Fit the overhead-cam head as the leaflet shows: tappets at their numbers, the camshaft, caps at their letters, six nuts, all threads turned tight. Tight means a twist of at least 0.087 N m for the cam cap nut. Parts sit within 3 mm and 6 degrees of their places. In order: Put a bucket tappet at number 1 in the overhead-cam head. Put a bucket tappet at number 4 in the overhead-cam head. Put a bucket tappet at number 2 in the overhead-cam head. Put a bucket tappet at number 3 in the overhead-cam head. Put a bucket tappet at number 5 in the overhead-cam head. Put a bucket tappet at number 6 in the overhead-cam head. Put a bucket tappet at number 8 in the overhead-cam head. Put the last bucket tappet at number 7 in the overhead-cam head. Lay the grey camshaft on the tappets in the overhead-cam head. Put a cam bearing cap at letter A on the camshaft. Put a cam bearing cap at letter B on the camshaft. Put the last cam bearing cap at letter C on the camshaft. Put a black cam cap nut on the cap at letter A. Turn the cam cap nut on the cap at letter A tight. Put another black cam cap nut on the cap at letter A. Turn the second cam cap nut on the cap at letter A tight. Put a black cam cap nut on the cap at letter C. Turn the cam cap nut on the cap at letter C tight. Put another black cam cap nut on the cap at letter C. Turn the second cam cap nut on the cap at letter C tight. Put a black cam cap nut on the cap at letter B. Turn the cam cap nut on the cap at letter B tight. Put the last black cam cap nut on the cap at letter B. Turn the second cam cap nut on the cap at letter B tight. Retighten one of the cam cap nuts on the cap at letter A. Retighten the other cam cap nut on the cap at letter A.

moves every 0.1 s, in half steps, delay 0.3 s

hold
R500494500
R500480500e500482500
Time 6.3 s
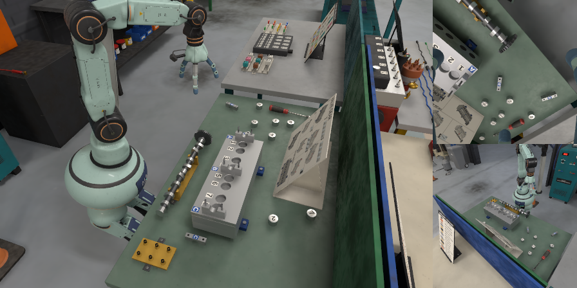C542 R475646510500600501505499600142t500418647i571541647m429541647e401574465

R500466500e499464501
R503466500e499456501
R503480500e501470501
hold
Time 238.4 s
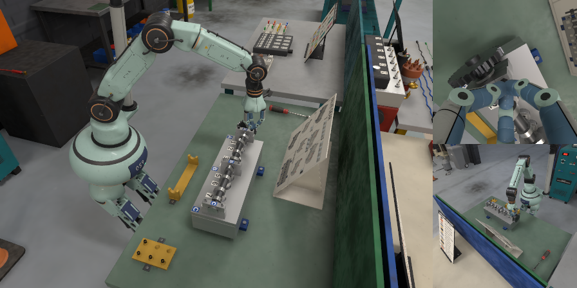C542 R530686488501600500541499409000t500495646i506503647m496504647e449591487

R500500500500382500500i496498497m504497497
R500500500500384500500t500502498
R500500500499382501500i495498497
R500500500499384501500
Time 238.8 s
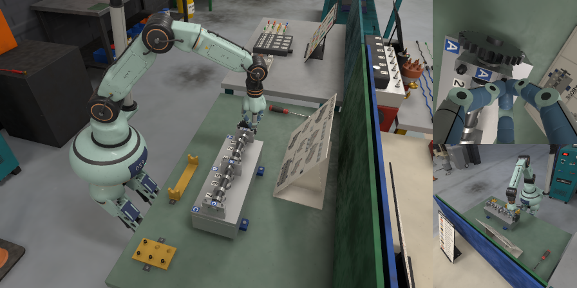C542 R530686488501600501592499462000t500493646i507504647m495505648e449591487

R500500500500382500500
R500500500500384500500
R500500500500382500500
R500500500500382500500
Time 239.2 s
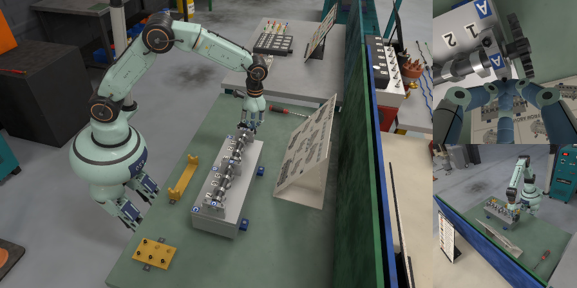C542 R530686488501600500583499556000t500493646i507504647m494504647e449591487

R500500500500384500500
R500500500499384501500
R500500500499384501500t500503499
R500500500500384500500
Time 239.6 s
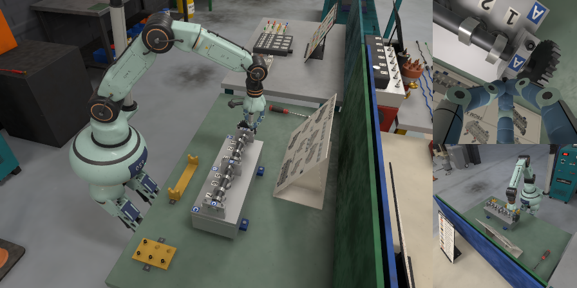C542 R530686488501600501510499599000t500493646i507504647m494504647e449591487

R500500500500384500500
R500500500500384500500
R500502500500390500500m504497497
R500510500500432500500
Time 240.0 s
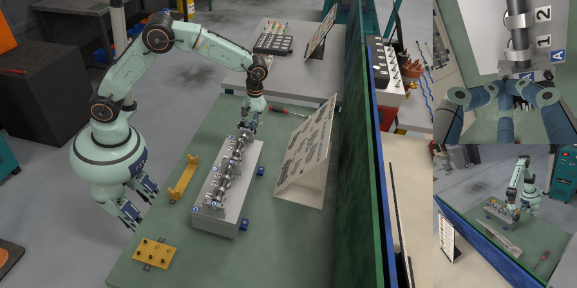C542 R530686488501600500430500572000t500493646i507504647m494504647e449591487

R500516500500486500500
R500512500500546500500
R500508500500592500500m505496498
R500508500500614500500m504497498
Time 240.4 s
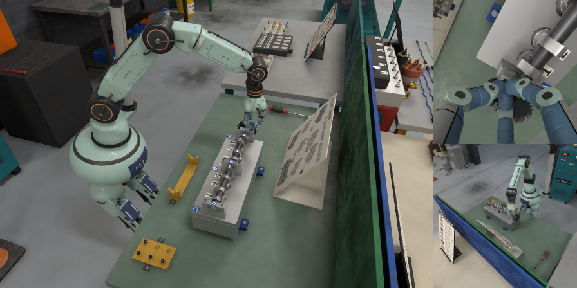C542 R530687488501600500404501530000t500493646i507504647m494505647e450591487

R500508500500618500500
R500508500500620500500m504497498
R501508499500618500500i495498498
R501506499500620500500t500513493i483491489m516489489
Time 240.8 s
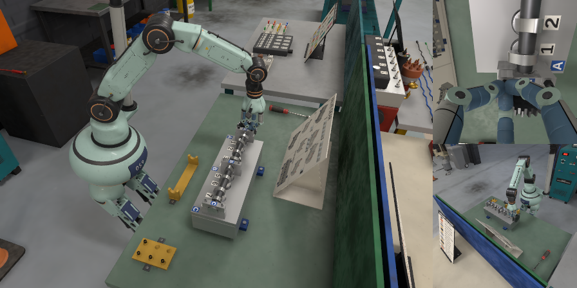C542 R530688488501600500451500587000t500493646i507504647m495505646e450591487

R501506499500618500500t500522485i471484476m527483476
R501506499500620500500t500527481i466481468m533479468
R501506499500618500500m533479468
R500506500500620500500
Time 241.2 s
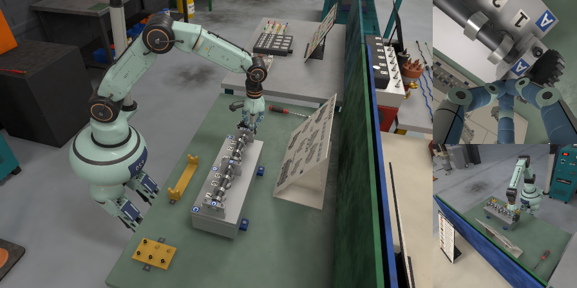C542 R530688488501600500535499594000t500494645i507503646m495505646e450591487

R500506500500618500500m534479468
R500506500500620500500i466481469
R500506500500620500500t500527482
R500506500501618499500
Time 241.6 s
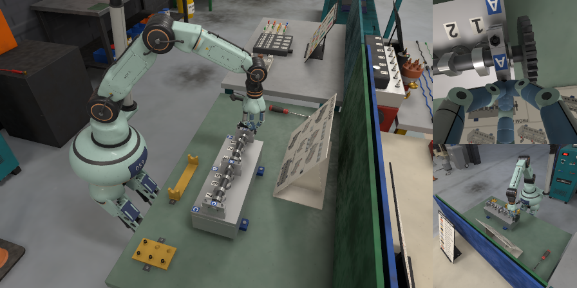C542 R530688488501600500594499533000t500495645i506503646m495504646e450591487

R500508500501618499500i466481468
R500508500500618500500t500527481
R501508501501618501500
R501508501501618499500
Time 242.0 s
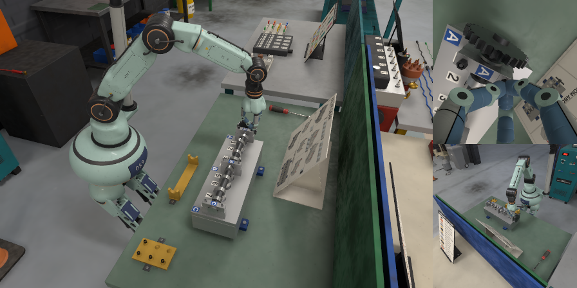C542 R530688488501600500586499448000t500495646i506503647m496504647e449591487

R501508501500618500500
R501508501500620500500
R501508501501618499500
R501508501501618499500
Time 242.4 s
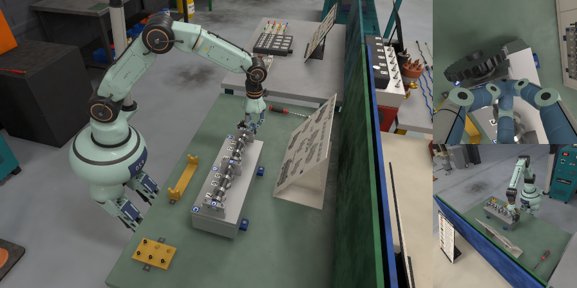C542 R529688488501600500515500401000t500495646i506503647m496504647e450591487

R503508500500620500500
R504508502500620500500
R503508500500612500500
R503508500500570500500m534478467
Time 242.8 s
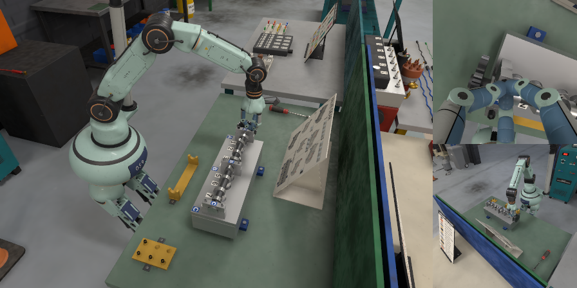C542 R529688488501600500443501418000t500495646i506503647m496504647e449591487

R503508500500526500500
hold
hold
R501500499
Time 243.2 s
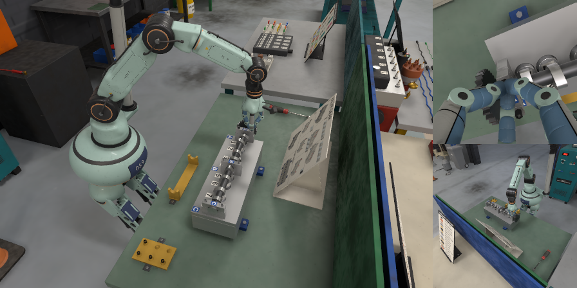C542 R529688488501600500405501468000t500495646i507502647m497506647e450591487

R501494499500498500500i465481468m533477467
R504492499500486500500t500517488i474486478m524482477
R504490499500470500500t500500497i493496493m505493493
R500494500500450500500t500488501i507505499m489502499
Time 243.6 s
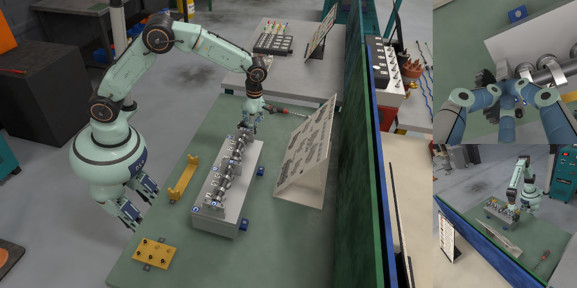C542 R529687488500600500406500467000t500496645i507503647m497506647e449591487

R500494500500430500500t500488501i508507500m488504500
R500492500500420500500
R500492500500424500500
R500494500500438500500
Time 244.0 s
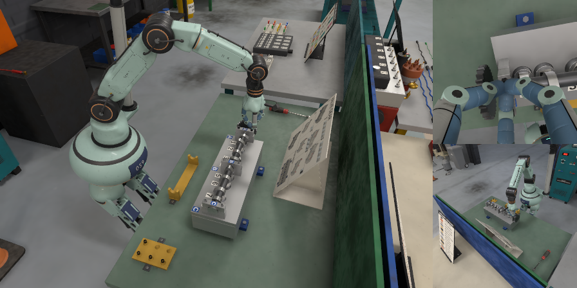C542 R530686488500600500424500435008t500487646i511505645m490506645e449591487

R500498500500458500500
R500500500500480500500
hold
hold
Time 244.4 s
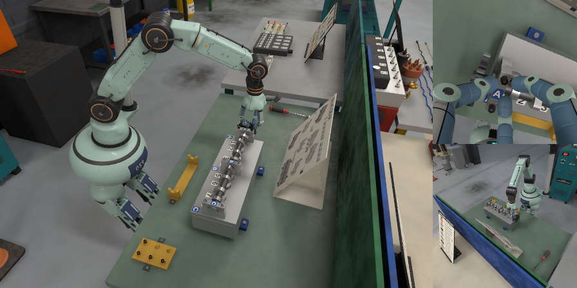C542 R530684488501600500460500408019t500482646i515509646m485509646e449591487

R493490493500500500500
R483480481
R464476457
R448476436
